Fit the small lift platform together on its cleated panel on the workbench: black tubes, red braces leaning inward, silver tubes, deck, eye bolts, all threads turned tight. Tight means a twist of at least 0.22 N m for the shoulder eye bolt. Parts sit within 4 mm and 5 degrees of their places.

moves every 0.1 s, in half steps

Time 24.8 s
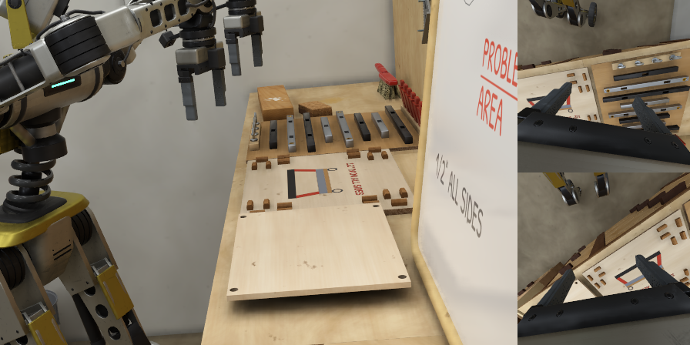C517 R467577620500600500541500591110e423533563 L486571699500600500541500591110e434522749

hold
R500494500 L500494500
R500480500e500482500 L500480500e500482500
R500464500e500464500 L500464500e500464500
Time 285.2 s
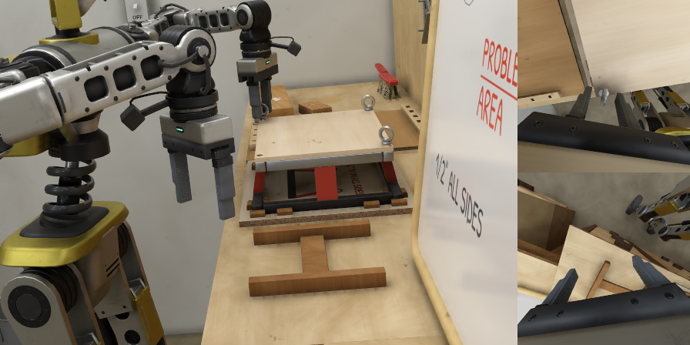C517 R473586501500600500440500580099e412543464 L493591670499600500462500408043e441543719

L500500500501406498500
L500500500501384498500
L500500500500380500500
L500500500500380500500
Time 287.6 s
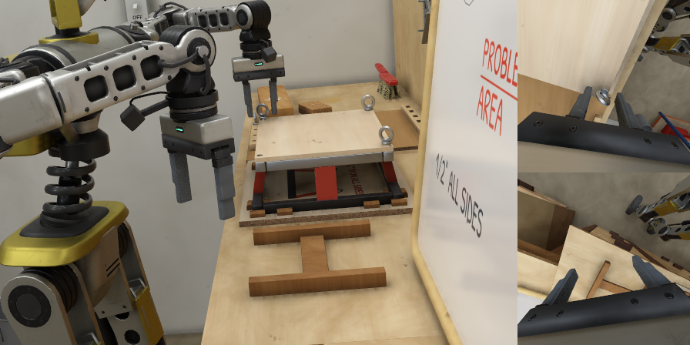C517 R473586501500600500440500580099e412543464 L493592670500600500402500482043e440542719

L500500500500448500500
L500500500500476500500
hold
hold
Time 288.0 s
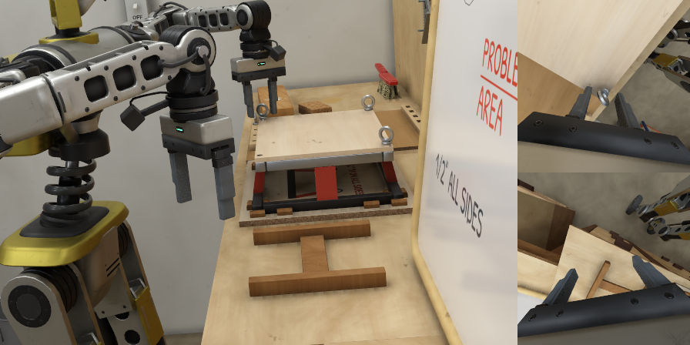C517 R473586501500600500440500580099e412543464 L493592670500600500406500466043e440542719

L500500500500500500492
L502500501500500500460
L502500501500502500466
hold
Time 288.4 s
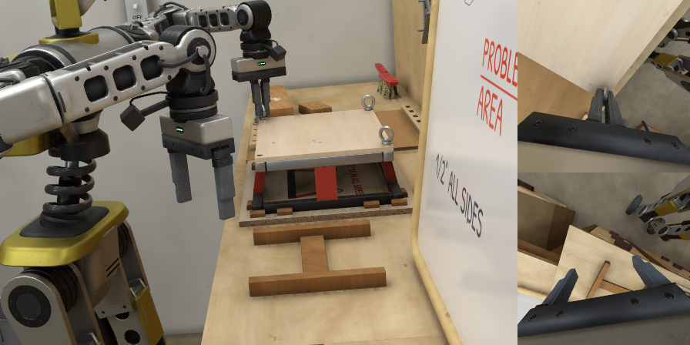C517 R473586501500600500440500580099e412543464 L493592670500600500406500467007e440542719

hold
L501500498500508500500
L501500498500548500500
L501500498500594500500
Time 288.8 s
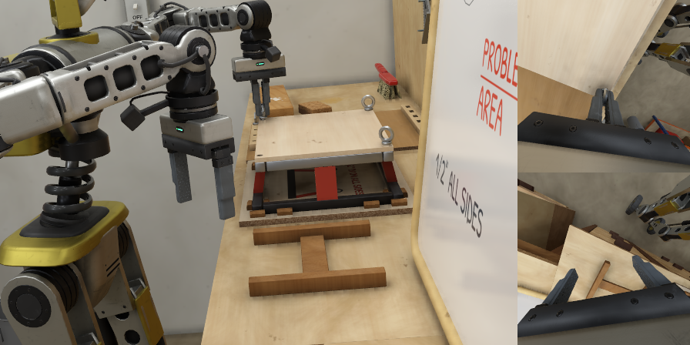C517 R473586501500600500440500580099e412543464 L493592670500600500400500491007e441542719

L501500498500616500500
L500500500500620500500e502504501
L498500499500620500500
L498500499500620500500
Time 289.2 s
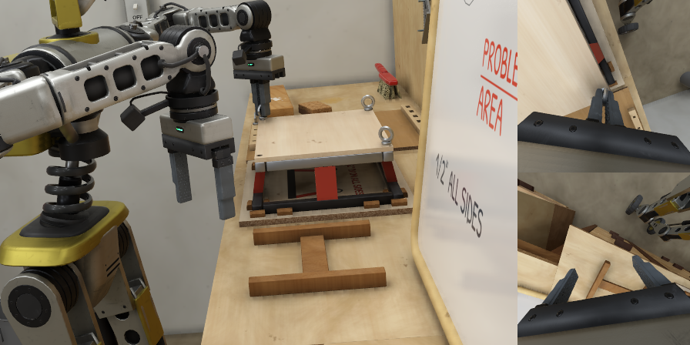C517 R473586501500600500440500580099e412543464 L493592670500600500430500572007e440543719

L498500499500620500500
L500500500500620500500
L500500500500620500500
L500500500500620500500
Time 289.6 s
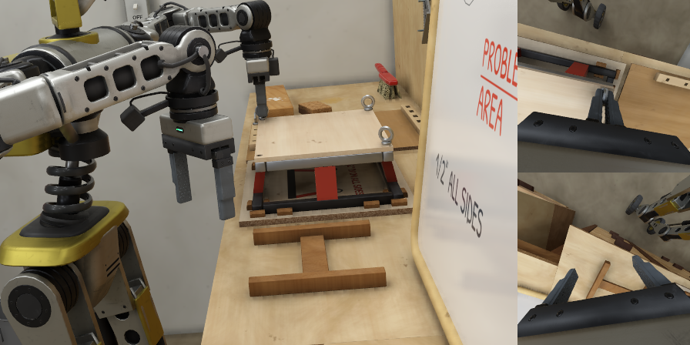C517 R473586501500600500440500580099e412543464 L493592669500600500513500599007e440542719

L499500502500620500500
L499500502500620500500e501508503
L499500502500620500500
L501500503500620500500
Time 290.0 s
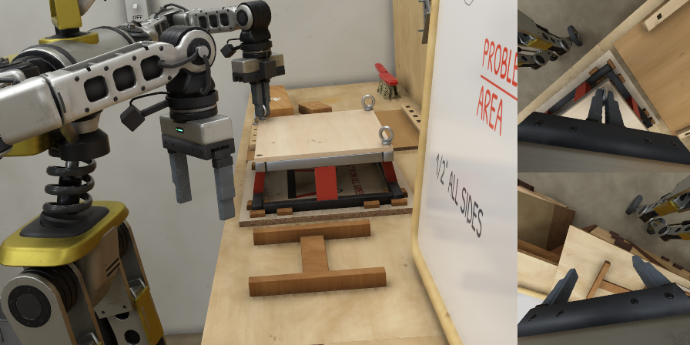C517 R473586501500600500440500580099e412543464 L493592669500600500586500552007e441543719

L501500503500620500500
L501500503500620500500
L501500503500620500500
L501500504500618500500
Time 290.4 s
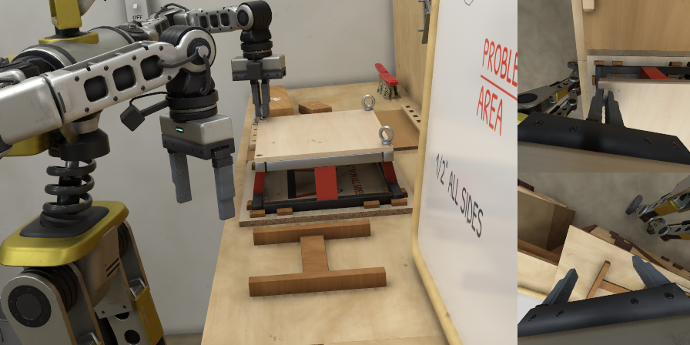C517 R473586501500600500440500580099e412543464 L493592669499600500594501466007e441543719

L501500504501618498500
L501500503501620498500
L501500503500620500500
L501500503500620500500
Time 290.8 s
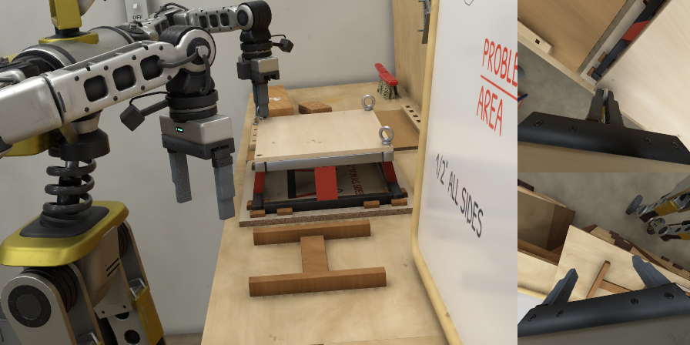C517 R473586501500600500440500580099e412543464 L493592670499600500532500405007e441543719

L501500503500620500500
L502500501501614498500
L502500501501586498500
L502500501500554500536
